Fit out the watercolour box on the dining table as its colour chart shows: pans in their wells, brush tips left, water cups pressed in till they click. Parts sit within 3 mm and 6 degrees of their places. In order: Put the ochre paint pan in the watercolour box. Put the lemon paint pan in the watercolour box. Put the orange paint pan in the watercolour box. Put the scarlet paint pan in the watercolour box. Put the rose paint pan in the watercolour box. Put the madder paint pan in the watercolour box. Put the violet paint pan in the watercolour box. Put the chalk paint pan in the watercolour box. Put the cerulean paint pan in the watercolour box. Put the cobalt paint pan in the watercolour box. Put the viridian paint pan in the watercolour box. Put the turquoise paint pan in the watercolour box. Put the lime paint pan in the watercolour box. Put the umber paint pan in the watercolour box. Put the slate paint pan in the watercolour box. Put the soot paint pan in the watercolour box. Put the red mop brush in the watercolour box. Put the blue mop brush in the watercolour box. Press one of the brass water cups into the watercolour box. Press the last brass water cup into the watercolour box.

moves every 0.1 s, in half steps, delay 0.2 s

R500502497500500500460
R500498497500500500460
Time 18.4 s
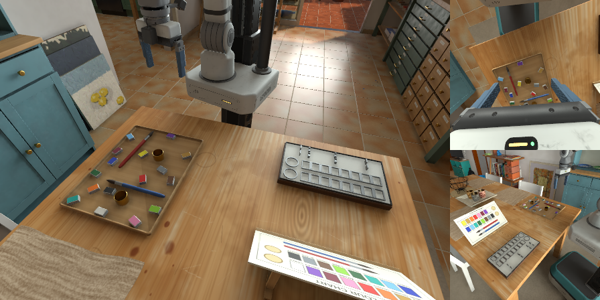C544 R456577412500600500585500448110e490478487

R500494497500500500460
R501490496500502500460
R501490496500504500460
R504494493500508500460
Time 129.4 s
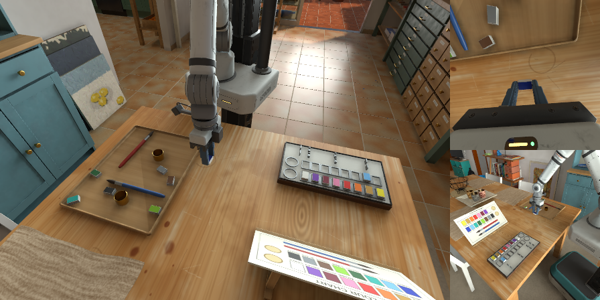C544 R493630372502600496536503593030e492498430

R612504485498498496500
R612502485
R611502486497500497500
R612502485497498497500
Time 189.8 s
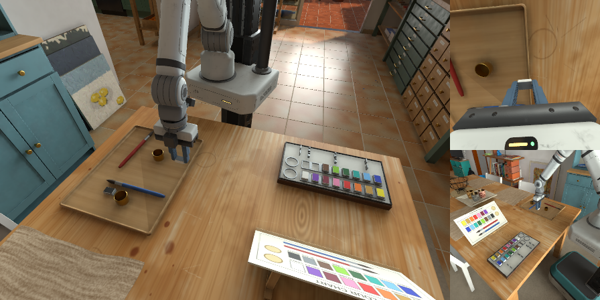C544 R471630372499600499597501478030e481499430

R598504498499462501500
R596504497496462502500
R596502497496462502500
R598502498497462500500
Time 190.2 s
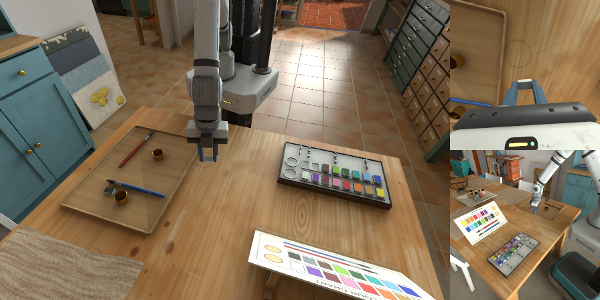C544 R492630372498600496600503506030e493498430

R598504498497462500500
R596504497497462500500
R596504497497462500500
R599504497496462499500
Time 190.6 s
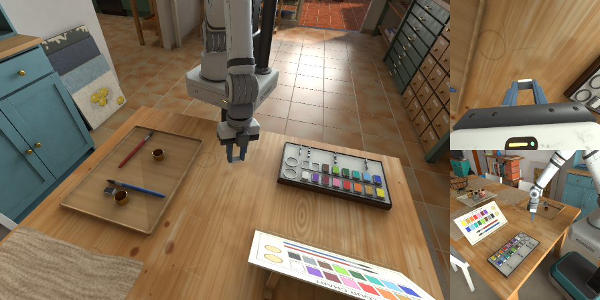C544 R513630373498600493594504534030e503498431

R599502497496460499500
R598502498496460499500
R598504498496462499500
R599504497496462499500
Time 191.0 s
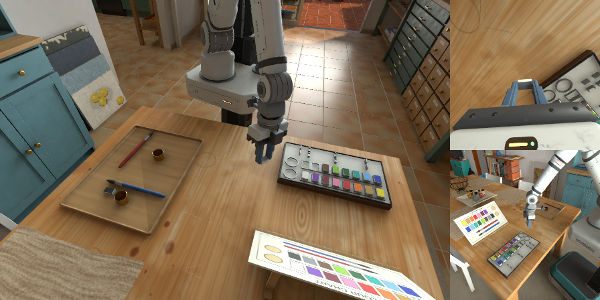C544 R534630373500599490580506560030e514499432

R598504498499462499500
R598502498499462499500
R595502499497462497500
R589504499497462497500
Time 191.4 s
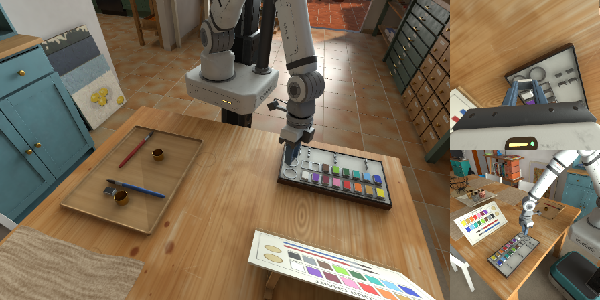C544 R555630373504599488559507580030e524503433

R571510499499464499500
R547520499500468500500
R524522497501476499500
R510516498501488499500
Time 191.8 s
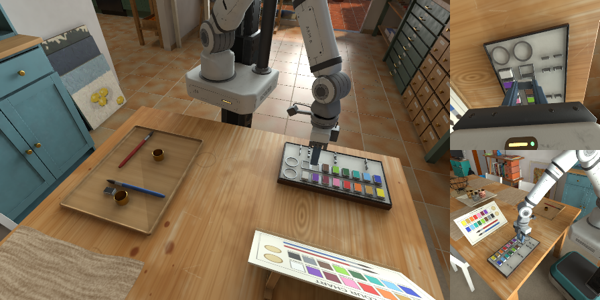C544 R571631373508599489536508593030e531507432

R501510499
R499506499499500499500
hold
R499504499500500500500
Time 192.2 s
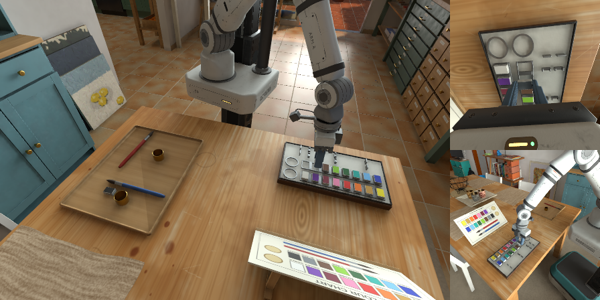C544 R572633373509599489531508595030e532508431

hold
R501508499
R500514497498500496500
R500518497
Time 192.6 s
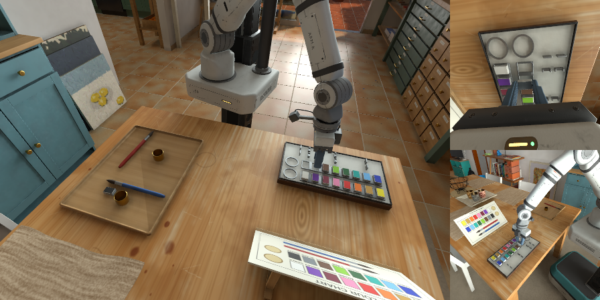C544 R572634373509599489530508595030e532508431

R500516497500500497500
R500512500
R497508503
R496506504504500504500
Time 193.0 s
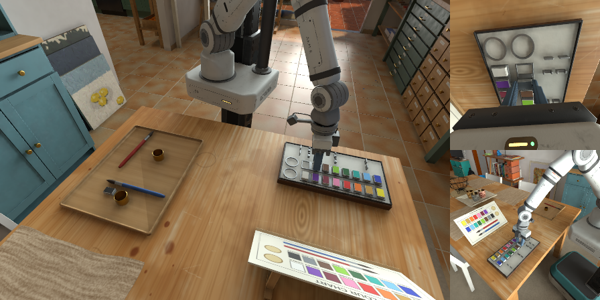C544 R572637373511599488531508595030e532509430

R499506501515500510500
R501508499518500513500
R500510497515500510500
R500506497507500507500
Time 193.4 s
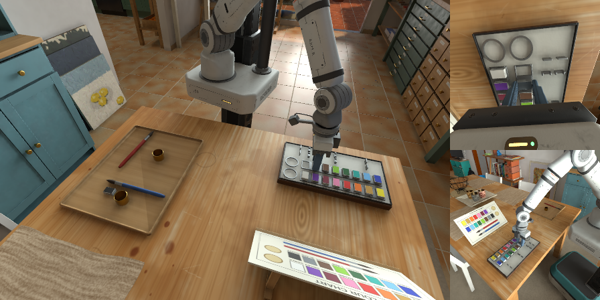C544 R572637373505600496531502595030e533511428

R500504497
R501504499
hold
hold
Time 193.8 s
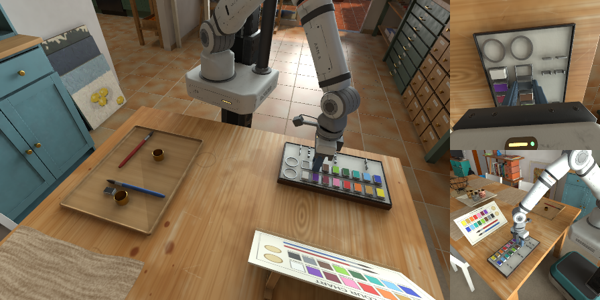C544 R572638373502600499530500595030e534513427

R500504497500500500507
hold
hold
hold
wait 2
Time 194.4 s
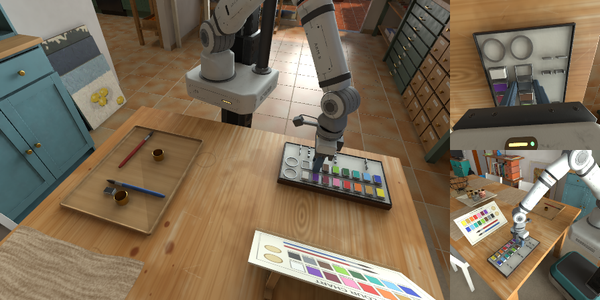C544 R572638373502600499530500595037e534513427

R500498500
R500490500
R496480499500502500500
R487472497501508499500
R468474493501516499500
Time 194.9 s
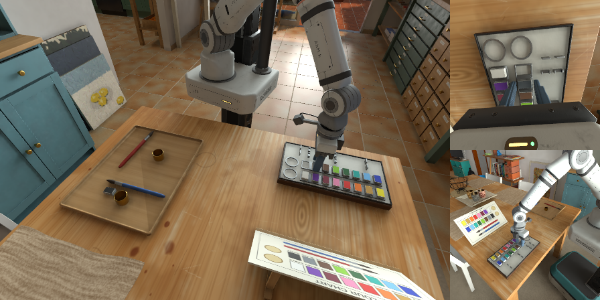C544 R571635374502600499531500595037e534512428

R443488489500522500500
R418498486500526500500
R399502485501528501500
R389502484501528501500
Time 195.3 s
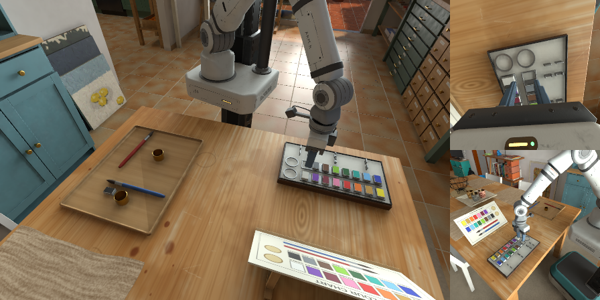C544 R560631372503600499545500589037e526507429

R389504484501528501500
R389504484500528500500
R387504485499528501500
R386504484500528503500
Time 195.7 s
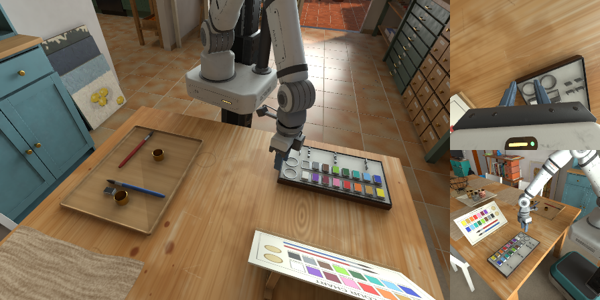C544 R536631369503600499563499578037e514504427

R389504484501526501500
R389502484501526501500
R387502485501528501500
R387504485500528503500
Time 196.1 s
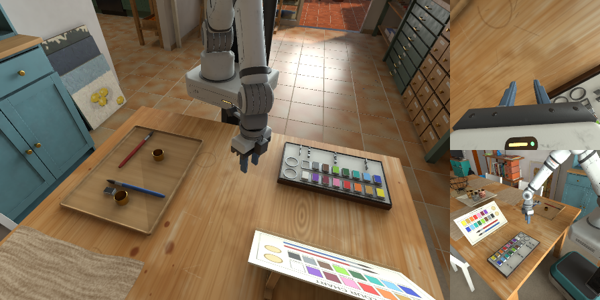C544 R511631366502600499577499563037e502502426

R387504483500528503500
R387504483501528501500
R389504484501528501500
R387504485500528500500
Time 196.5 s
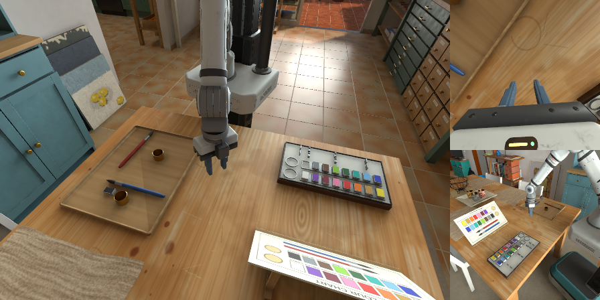C544 R487631362501600499589499545037e489503424

R387502485500526500500
R387504485501526501500
R389504484500528503500
R389504484500528503500
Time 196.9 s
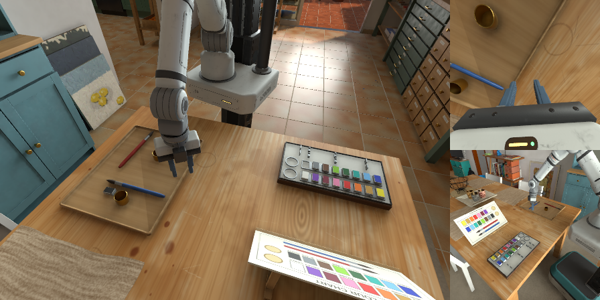C544 R463631360501600500596499526037e476506422

R387502483501528501500
R389504484501528501500
R389504484500528500500
R394504486500526500500
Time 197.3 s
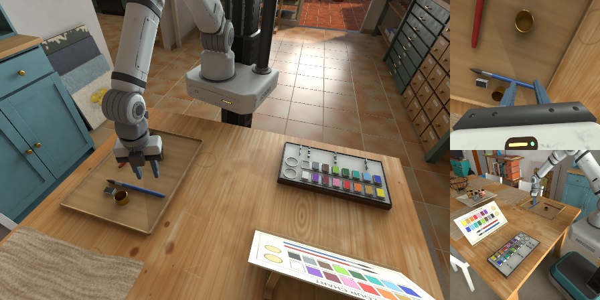C544 R438631356500600500600500505037e464512421

R404506487500526503500
R427514489500526503500
R454522491500524500500
R476524494500518500500
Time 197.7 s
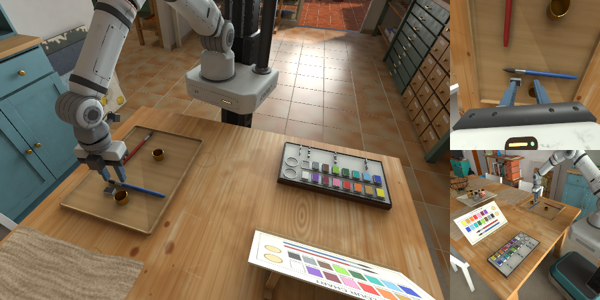C544 R418632354500600500599500485037e454519419

R491520498
R499512499
R501506499500502500500
hold
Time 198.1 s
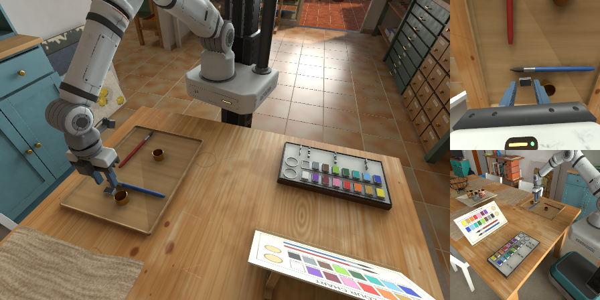C544 R415635354500600500597500477037e451522418

R500504497500500500500
R500504497
R500510497
R501522499
R501530499
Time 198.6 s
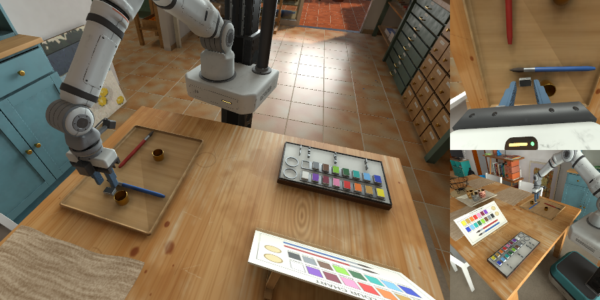C544 R415636353500600500597500477037e451522418

R501530499
R500522497
R499514499
R500510500
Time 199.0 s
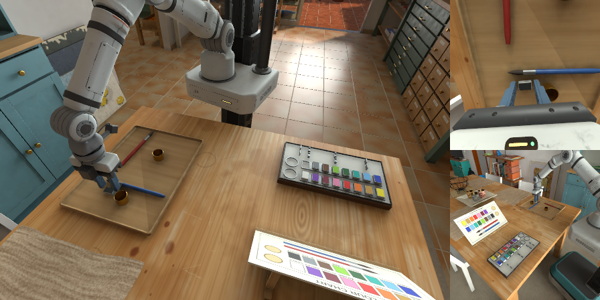C544 R415641353500600500597500477037e450525416

hold
hold
R500504497
hold
